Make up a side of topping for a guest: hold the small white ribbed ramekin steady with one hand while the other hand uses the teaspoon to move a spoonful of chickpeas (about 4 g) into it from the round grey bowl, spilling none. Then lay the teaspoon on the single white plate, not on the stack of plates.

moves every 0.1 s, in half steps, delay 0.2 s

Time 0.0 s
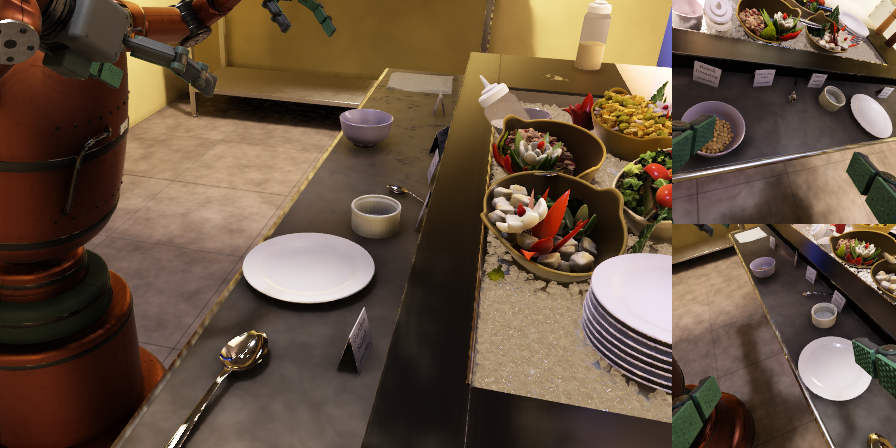C528 R446557450539560570590492457138e362581398 L487572616552560439436481426138e400587700

hold
L502500498
L503502494500500500487
L512508483502500502500
L521514468504500502471
L535522450506502503500
L545528433506502503465
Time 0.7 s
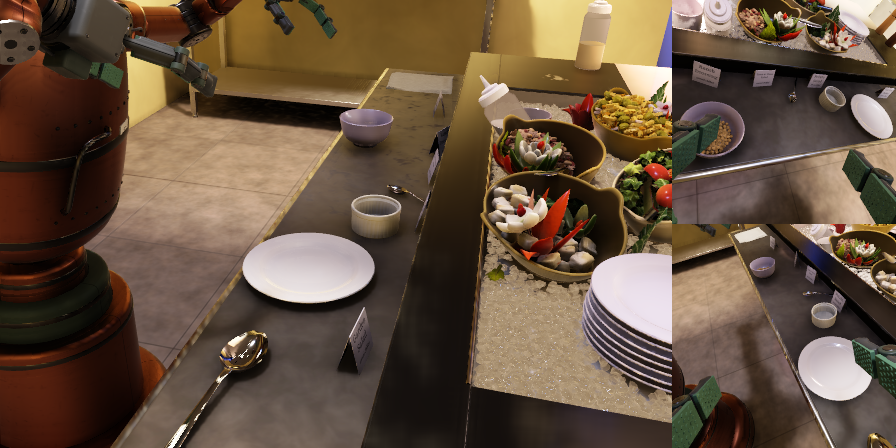C528 R446557450539560570590492457138e362581398 L487573615552560440436481426128e401586700

L551530428506502503500
L547528431506502503500
L542526437506500503500
L539524446506500503480e554448474
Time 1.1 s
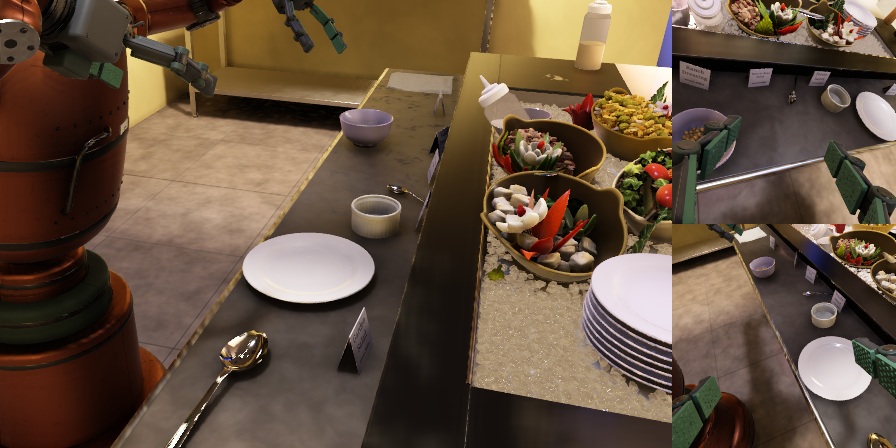C528 R446557450539560570590492457138e362581398 L495578604550565442436482426092e408573698

Re500500500 L539524450506500503500e569500467
L539524448504502504500e584548459
L539526444506502503477e589554451
L545532433511502505500e600550436
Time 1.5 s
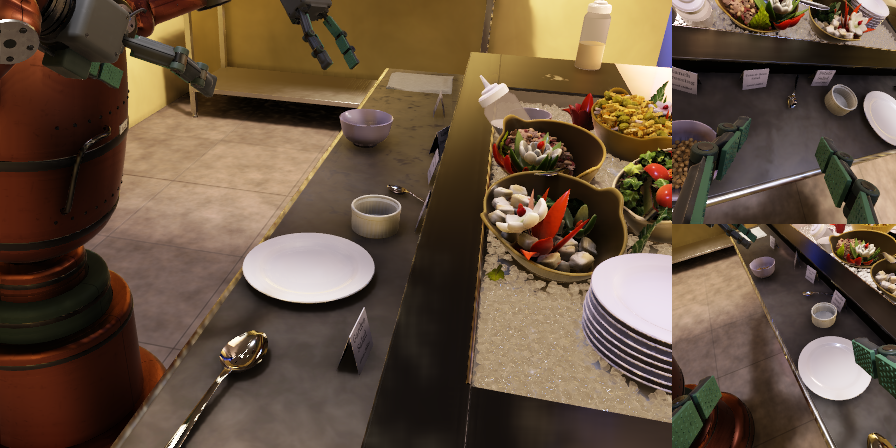C528 R446557450539560570590492457138e361581398 L503583593547569445436484425073e418563694

L552540422515502507484e610538416
L560550414519504512500
L562556413523504514491
L560558414528504515500
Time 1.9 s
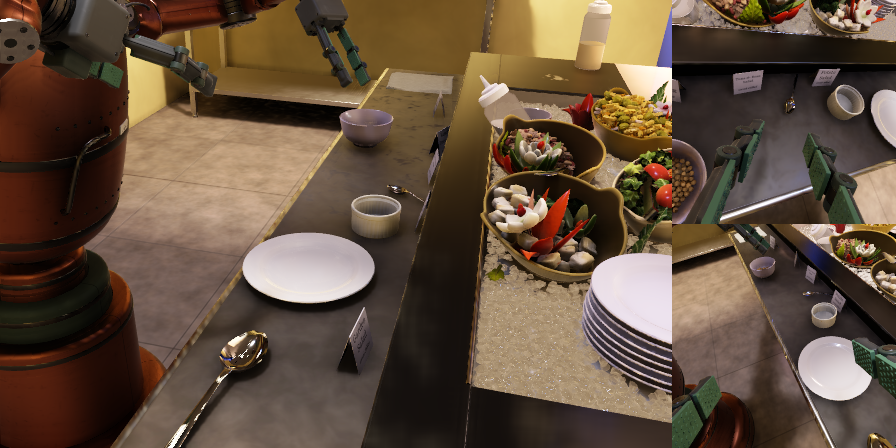C528 R446557450539560570590492457138e362581398 L511589582544574448435486425046e437572682

L558560416527504513493
L558560416528504515500
L558562418528504515495
L554560422527504513500
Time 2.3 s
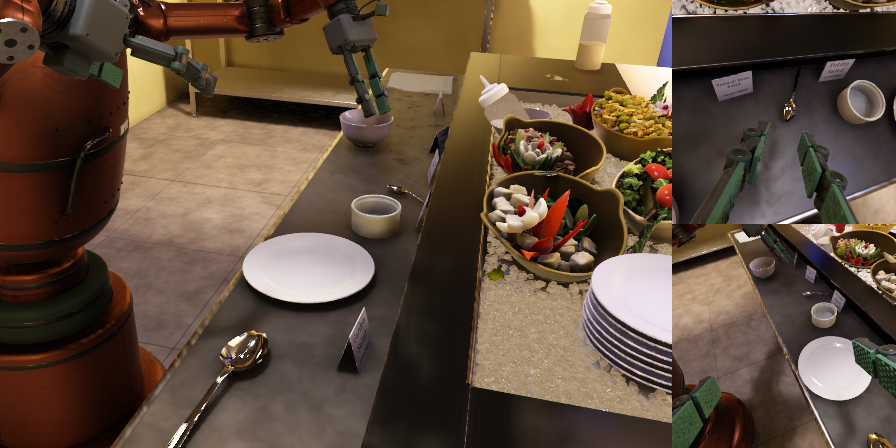C528 R446557450539560570590492457138e362581398 L522600565534585460434492426033e457575660

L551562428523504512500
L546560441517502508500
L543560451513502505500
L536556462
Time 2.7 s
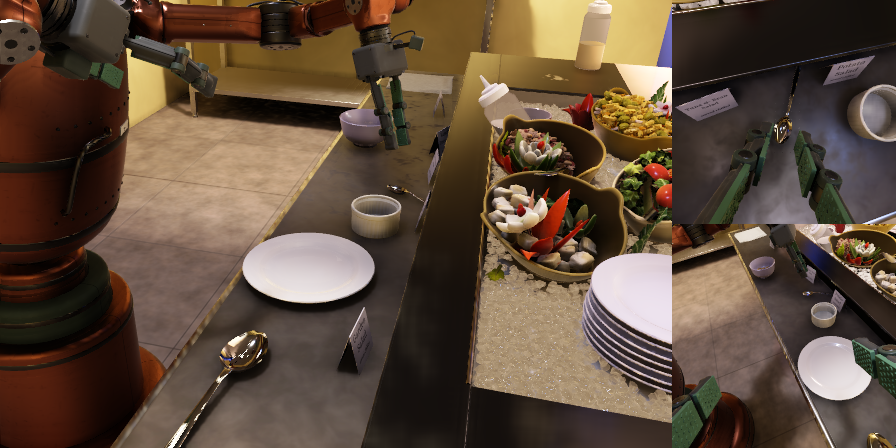C528 R446557450539560570590492457138e362581398 L533611550524594474432498427028e468574635

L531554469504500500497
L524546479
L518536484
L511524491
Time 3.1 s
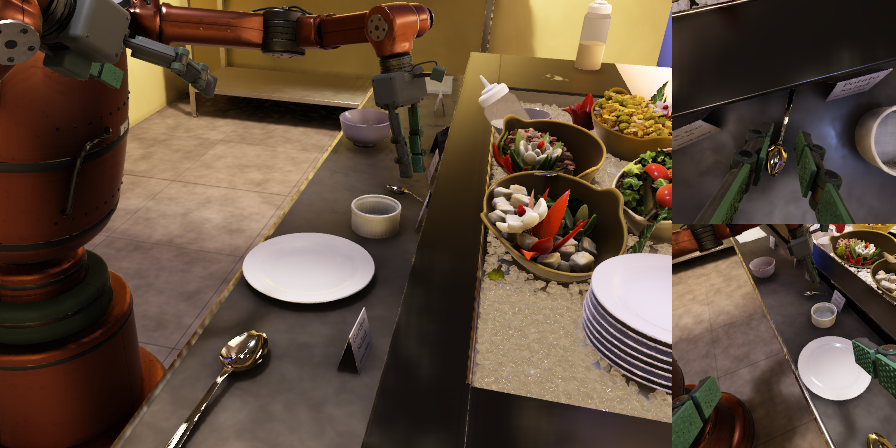C528 R446557450539560570590492457138e362581398 L540621542521596480431500428028e471576621

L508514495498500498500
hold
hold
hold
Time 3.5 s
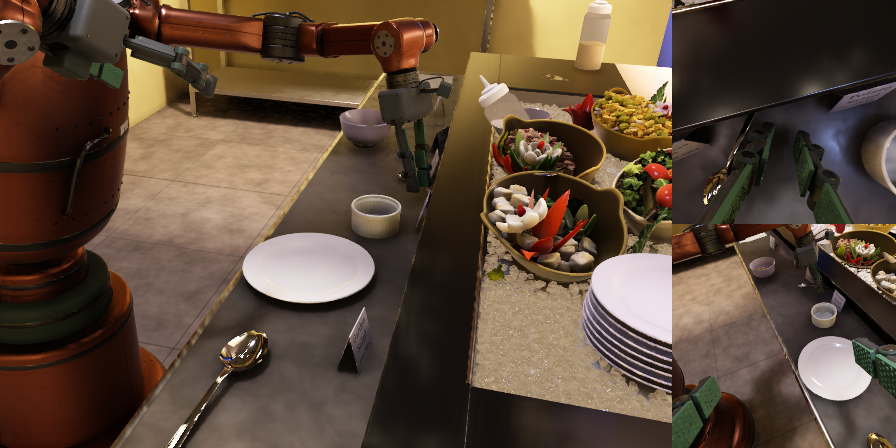C528 R446557450539560570590492457138e362581398 L542627540521596480431500427025e471577617

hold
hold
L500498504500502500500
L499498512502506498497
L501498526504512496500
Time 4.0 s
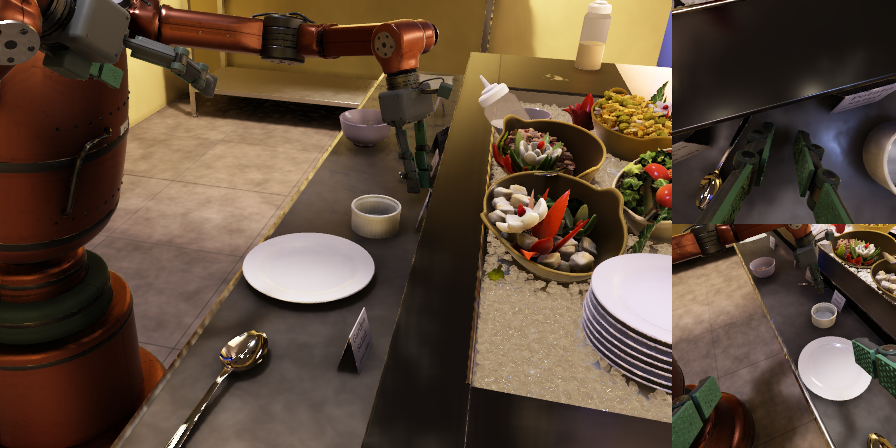C528 R446557450539560570590492457138e362581398 L543627540521596480431500427025e471578617

L504498540506518495495
L509498549505522493500
L511498551505522493500
L511500547503520494500
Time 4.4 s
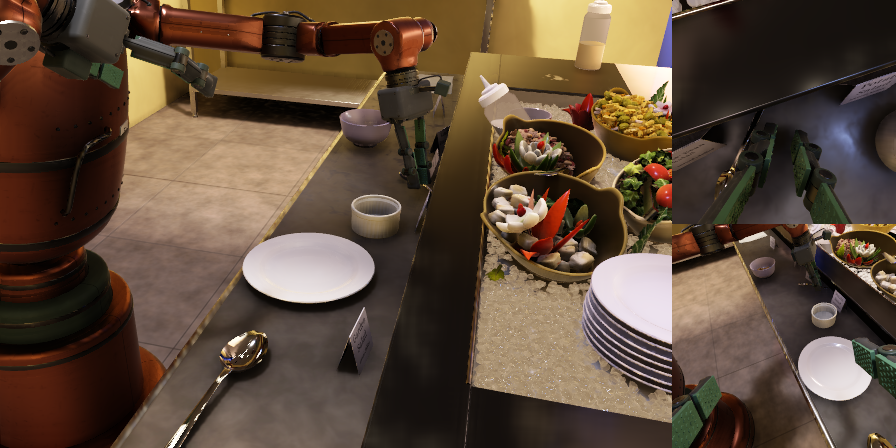C528 R446557450539560570590492457138e362581398 L543627545522596480425503434020e471578621

L510502539504516496500
L509502527504512498500
L506502518
hold
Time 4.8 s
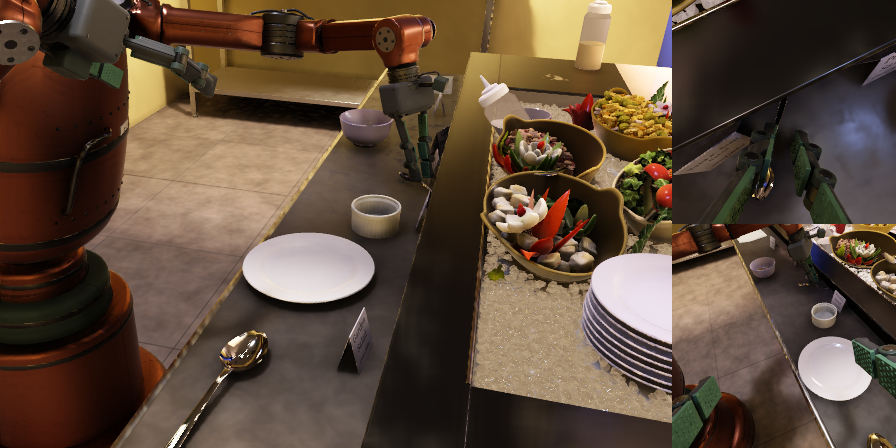C528 R446557450539560570590492457138e362581398 L545627553523595480418508443020e470578627

hold
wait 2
L500504498
L502508498
L502512498
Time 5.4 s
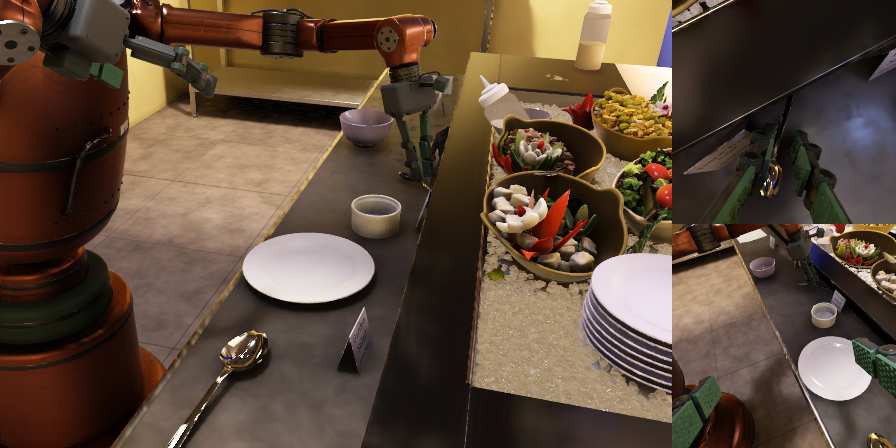C528 R446557450539560570590492457138e362581398 L546627555523595480417509445020e470578628

L502512498
L502512498
L502512498
L504512498
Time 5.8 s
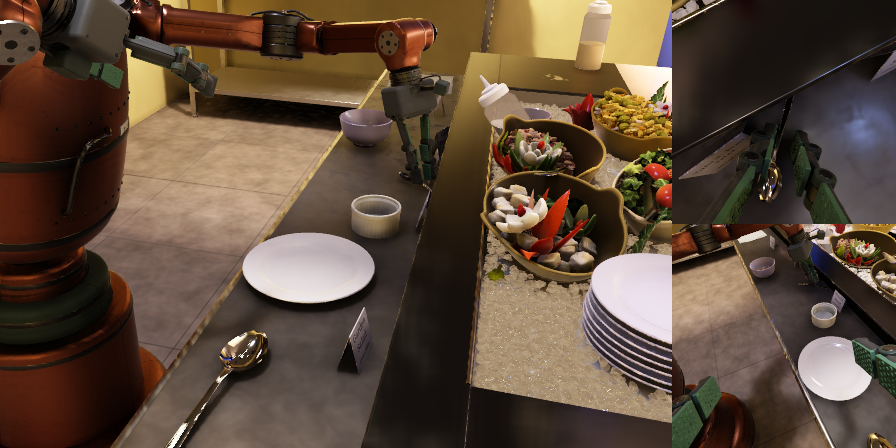C528 R446557450539560570590492457138e362581398 L546629554523595481417509445020e470578627

L504512498
L504512498
L502512498
L502512498
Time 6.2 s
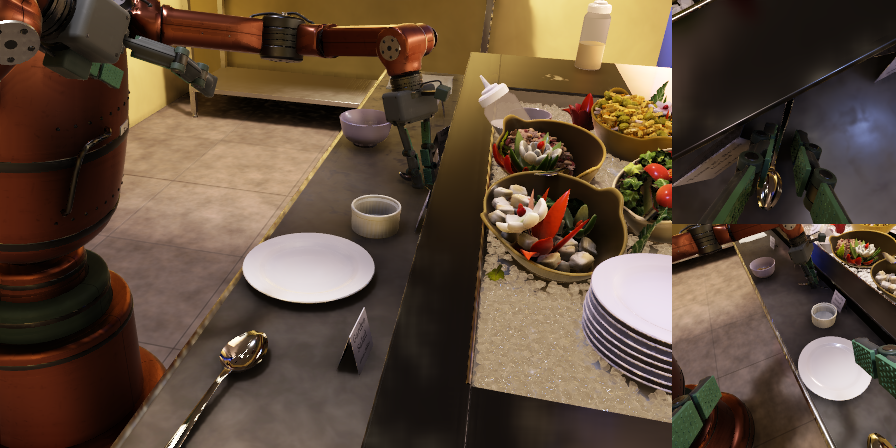C528 R446557450539560570590492457138e362581398 L547631554523595481417509445020e470579627

L500500500
hold
hold
L498500500
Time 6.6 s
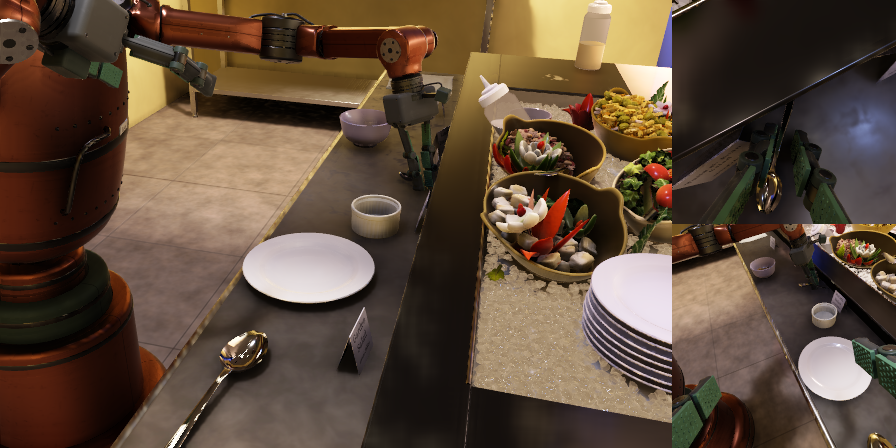C528 R446557450539560570590492457138e362581398 L547632553523595480417509445020e470580626

hold
hold
L498500500500502500480
L500502500
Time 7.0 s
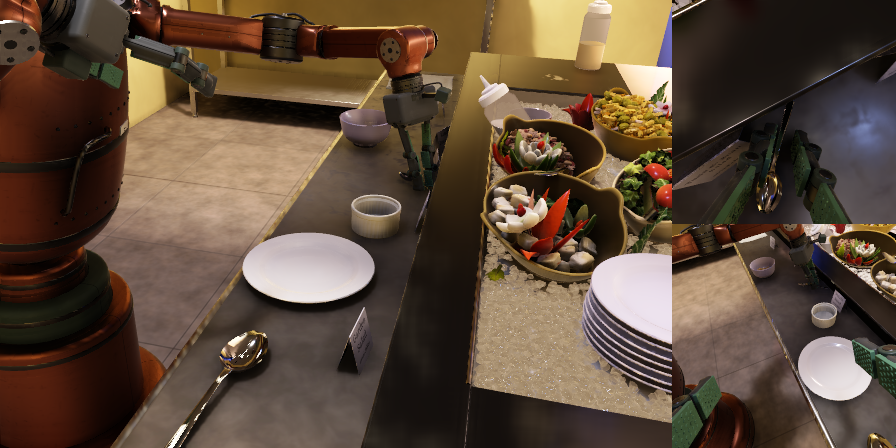C528 R446557450539560570590492457138e362581398 L547632553523595481417509445020e470580626

hold
hold
hold
hold
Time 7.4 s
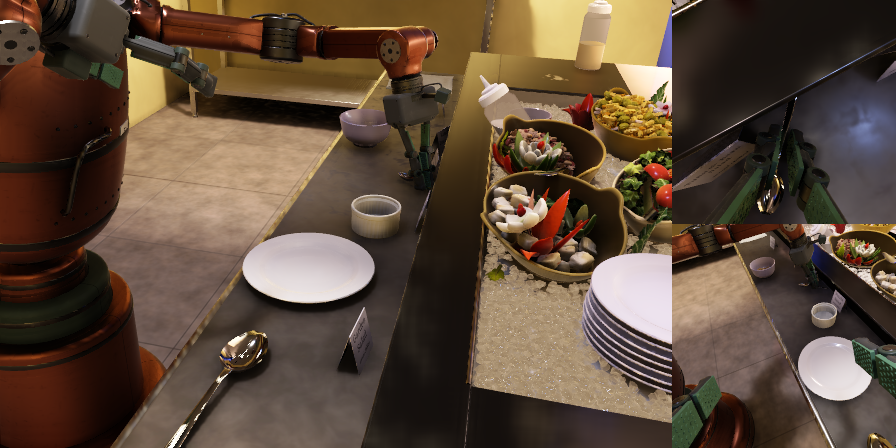C528 R446557450539560570590492457138e362581398 L547633553523595480417509445007e470580626

hold
R502502504500502500500 L496496502
R507506509500504500495 L492492503
R516516522500510500500 L485486508
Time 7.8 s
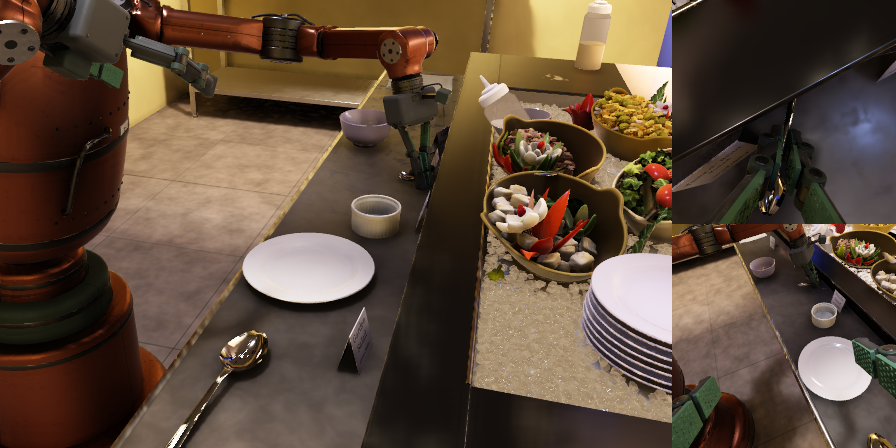C528 R446557450539560570590492457138e362581398 L547633553523595480417509445006e470580626

R530526535502516500492 L477478512498500500500
R543538552502526500500 L470466521496500498500
R555548563504532502500 L465452530492500497500
R562554574504536502500 L464438540485500495500
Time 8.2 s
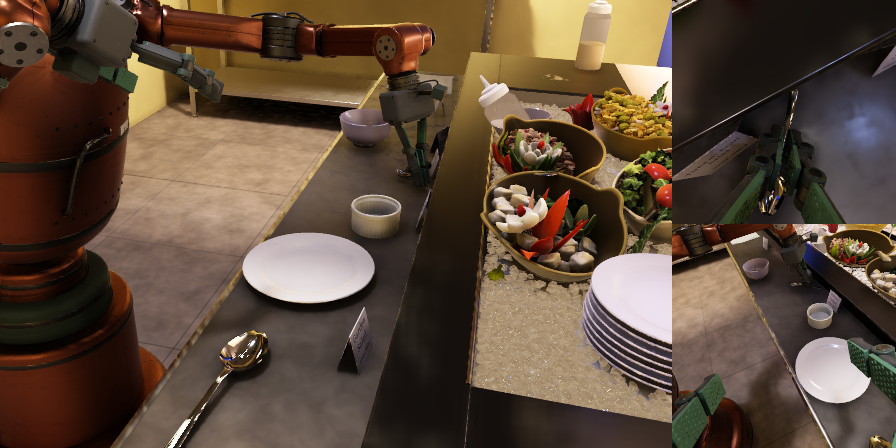C528 R449559454543560568587492452130e361583398 L545631554523595480417509445006e469579629

R568560580504540500500 L467428550479500492500
R571562581502540500500 L474424559473500489500
R569564582504540500500e537496506 L479424568466502485500
R566566580504540500500e553500511 L481434574462502484500
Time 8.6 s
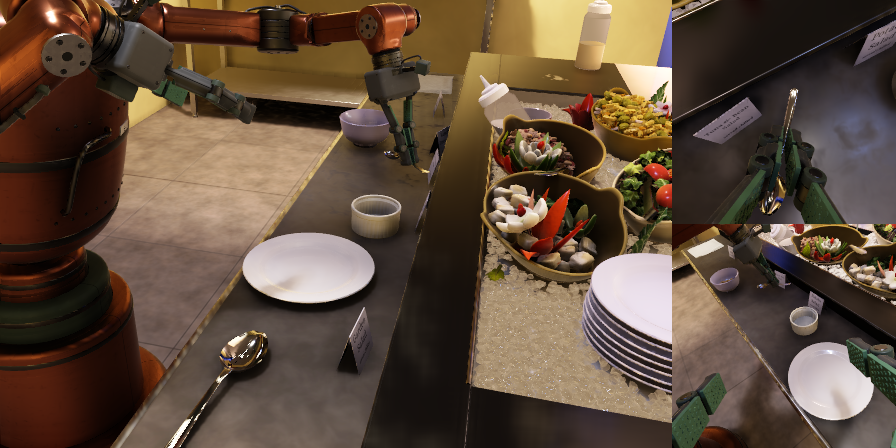C528 R460569466556559558575495434130e362584398 L539620561527592473417508444006e465578643

R566570578504540500497e570508517 L482444580462502480500
R564574576502538500500 L482458582464500478500
R564578574502538500500 L480466584464500478500
R562578572502536500500 L479474587464500478500
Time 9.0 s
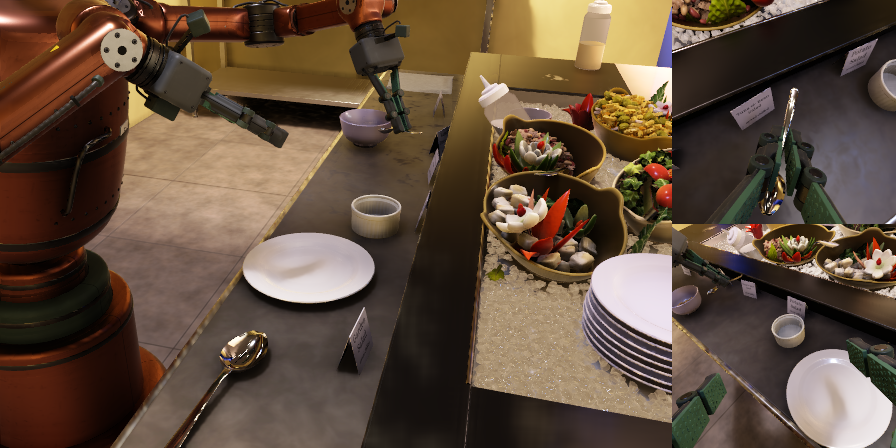C528 R473582481569558543555496417129e372584400 L535608574536581454418505444006e453579665

R564578572504536500500 L479478589463502476500
R561578570504536500500 L481484588463502476500
R563578566502534500497 L483488586466500477500e401568550
R562576556500528500500 L486494576472500481500
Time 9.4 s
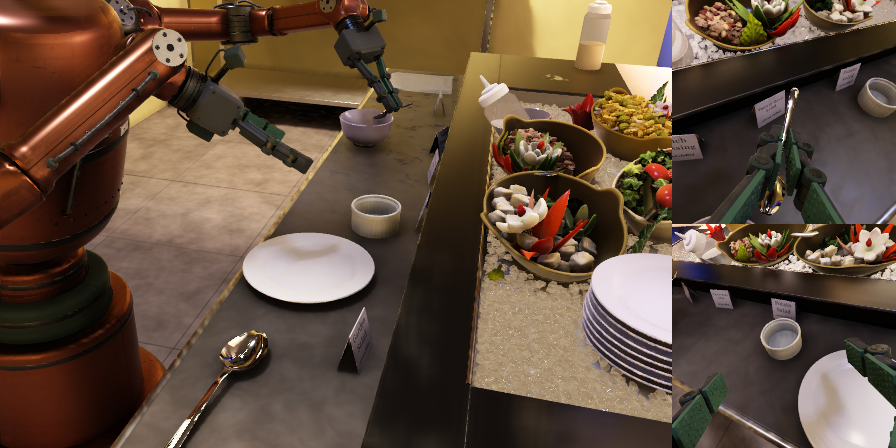C528 R485597494577558528535498406127e390590408 L531602590547562437418504443006e434584683

R563574546500522502500 L488496563478498486500
R562570532500516500500 L492500543485500489500
R558564520500510500500 L494500525
R547552511 L497502512496500496500
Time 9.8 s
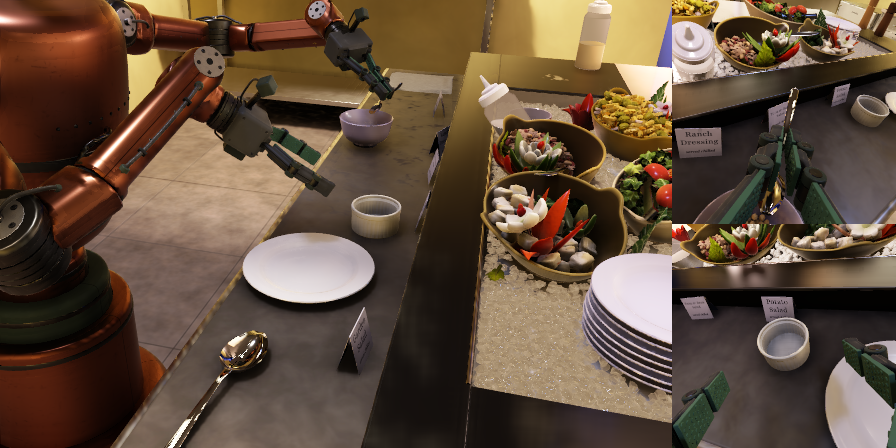C528 R497611505580558514518500402124e406600422 L528601604553543427418503442006e418595690

R537540506
R524526502 L500500500
R516516500
hold
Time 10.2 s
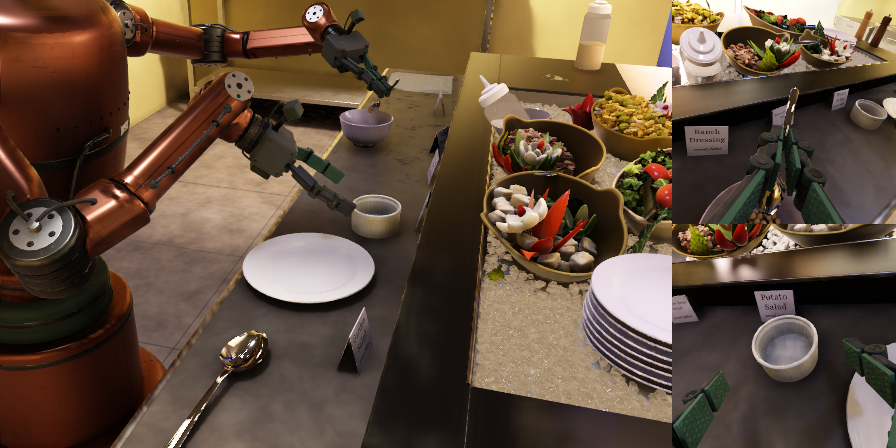C528 R506621509581558511513500401124e410606429 L527601607555539426419503442006e415599691

hold
L498498500
hold
hold
hold
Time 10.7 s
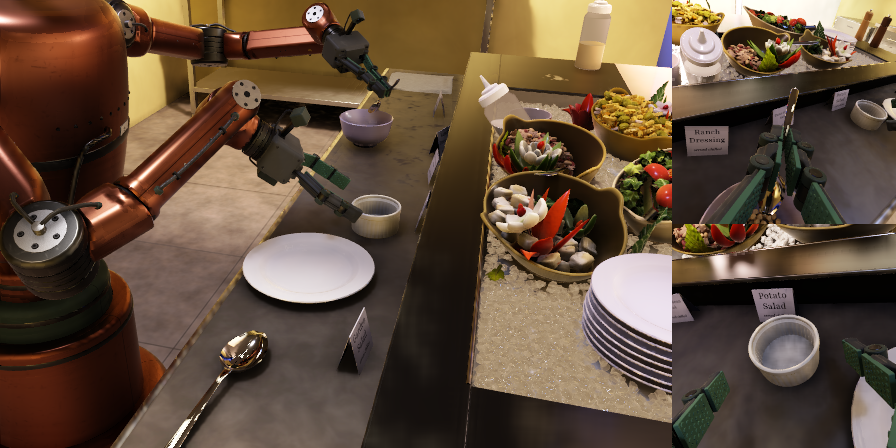C528 R508623509581558511513500401124e410607430 L527601607555539426419503442006e415599691

R504504500 L498514502498500498500
R512510501500500500497 L496528502496500496500
R526520503 L496538504494500497500
R539526504500500500493 L496536504494500497500
R543530506 L496532502496500496500
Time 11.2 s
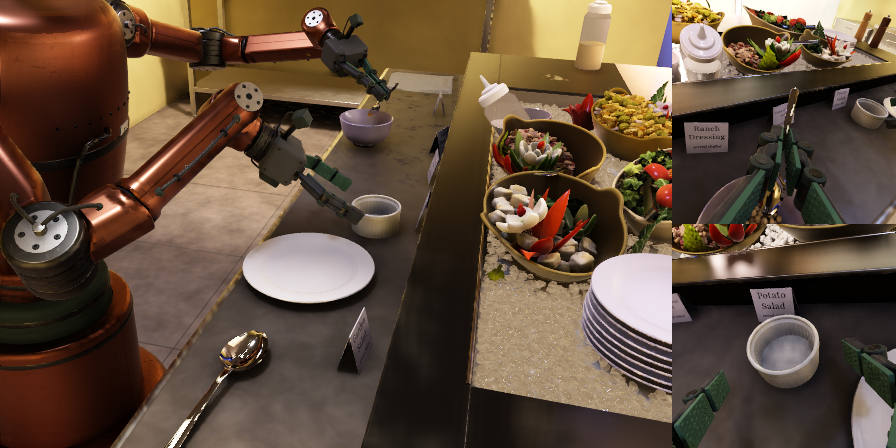C528 R509624509581558511513500401122e410607430 L527604608555537425419503442006e414602690

R541530504500500500489 L496530502
R535524505 L496524502498500498500
R526518503502500500482 L496522504498500498500
R514510501 L496522504
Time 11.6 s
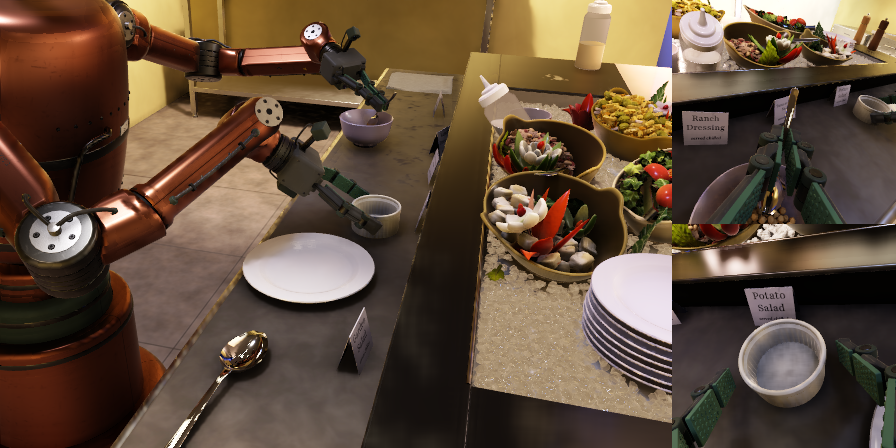C528 R517630510580558511513500401110e412609434 L526610608556534424419503442006e411609689

R506506499500500498483 L496520504
R500500500500500498500 L496518504
R500500502500500500492 L494516505502500502500
L495516507504500504500
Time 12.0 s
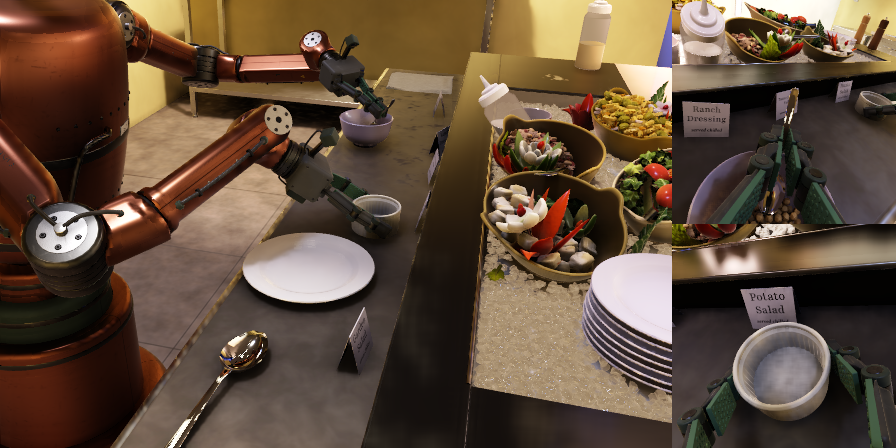C528 R520632510581558511513500401088e413610435 L526614609556533424419503442005e409612688

L493514507506500503500
R498500500500500500492 L493512509509500505500
L493510509511500509500
L493506509515500511500
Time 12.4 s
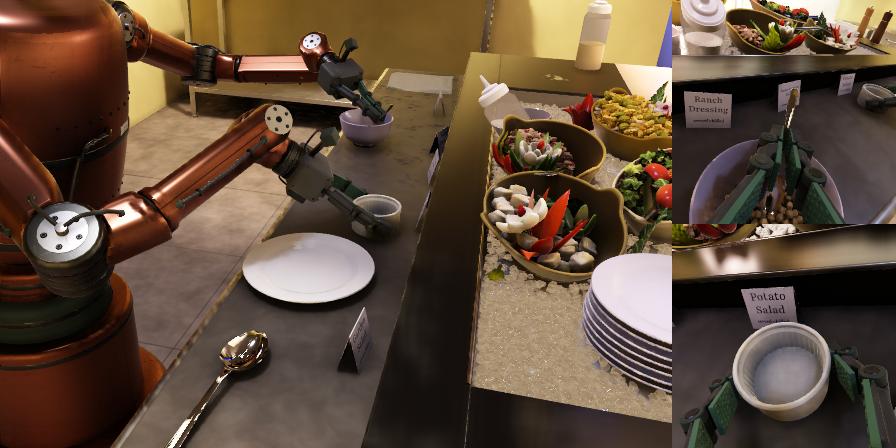C528 R520632510581558511513500401087e413610436 L525617610555536425419504442005e408612688

L493508507517500512500
L493506507517500510500
L495506509515500511500
L495504509515500511500
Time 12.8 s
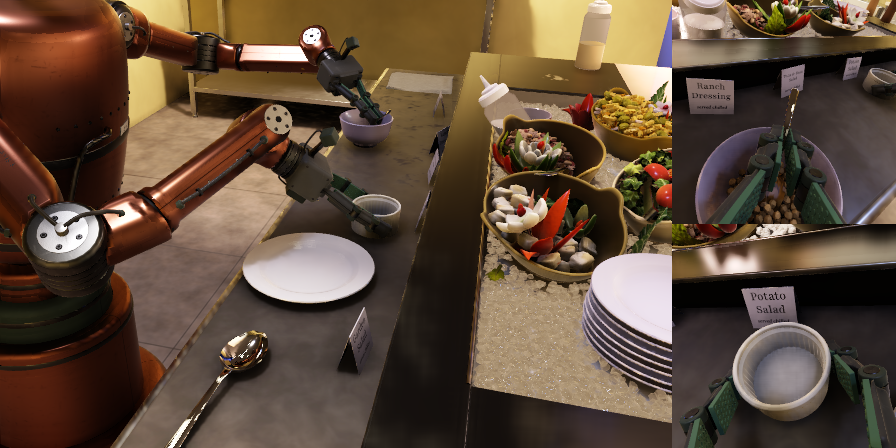C528 R520632510581558511513500401087e413610436 L524619612553546429419504442005e409605691

L493502509515500511500
L493500507517500510500
L495498507515500511500
L497496506515500511500
